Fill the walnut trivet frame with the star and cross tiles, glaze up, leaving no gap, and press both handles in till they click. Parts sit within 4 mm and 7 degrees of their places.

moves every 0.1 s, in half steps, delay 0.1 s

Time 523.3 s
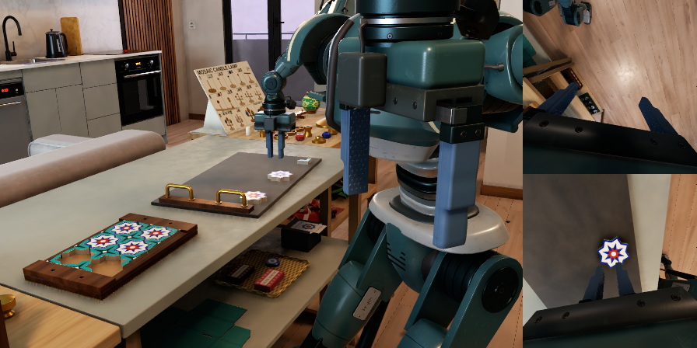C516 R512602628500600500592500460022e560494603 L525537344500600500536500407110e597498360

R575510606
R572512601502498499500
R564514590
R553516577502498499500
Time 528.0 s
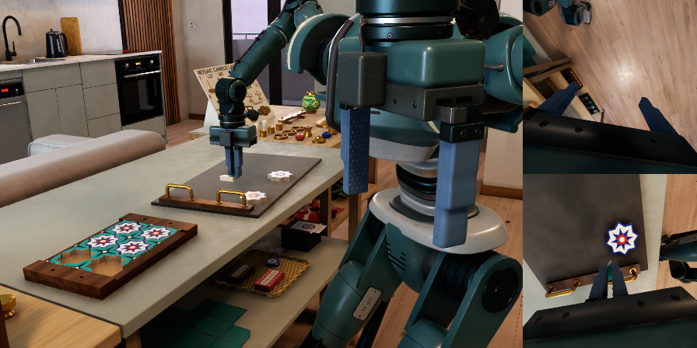C516 R477599566500600501591500459009e520506610 L525537344500600500536500407110e597498360

R434498385
R434500385500502500500
R435502383
R436502381498502501500e393600429
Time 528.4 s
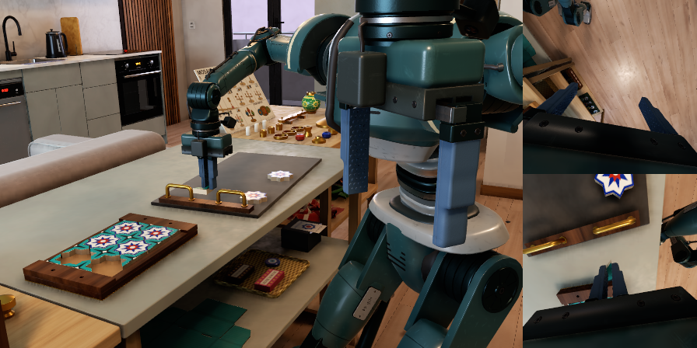C516 R463599541500600500591500458009e496531604 L525537344500600500536500407110e597498360

R437502383e401586412
R437504383e409572402
R439508382
R439508382501502502500
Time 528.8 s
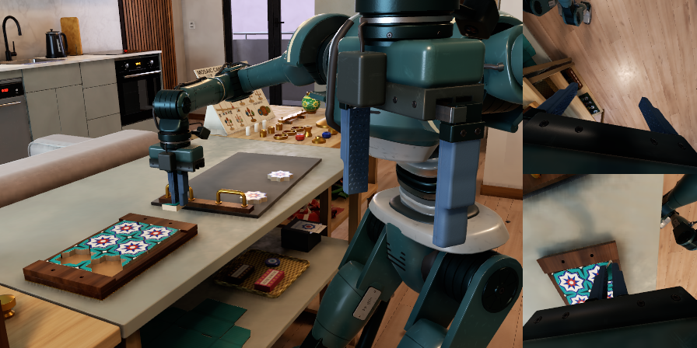C516 R450599516500600500590500457009e476547583 L525537344500600500536500407110e597498360

R440510384
R441512385
R443514392498500501500
R449516404
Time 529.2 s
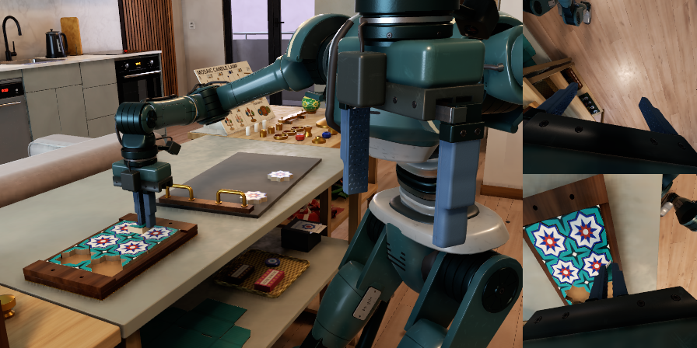C516 R437602491500600501590500456009e465553557 L525537344500600500536500407110e597498360

R457520420
R469526442
R478528459
R487528480
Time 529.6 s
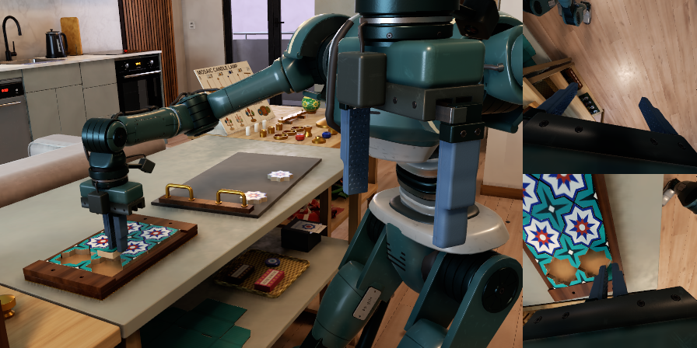C516 R429606475501600501590500456009e462554541 L525537344500600500536500407110e597498360

R496524493
R501516502
hold
R498500501
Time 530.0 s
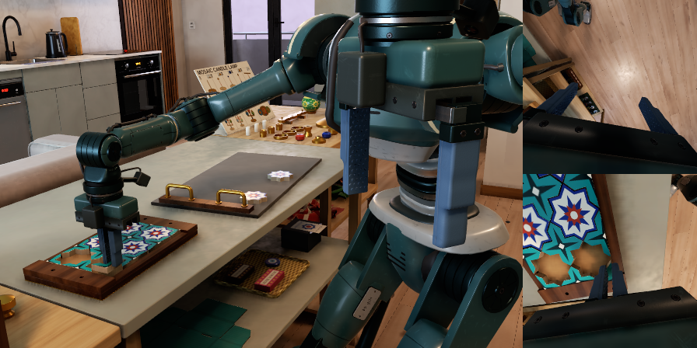C516 R428610473500600500590500456009e463556540 L525537344500600500536500407110e597498360

hold
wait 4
R499504498499500498500
R497508499
R500510500
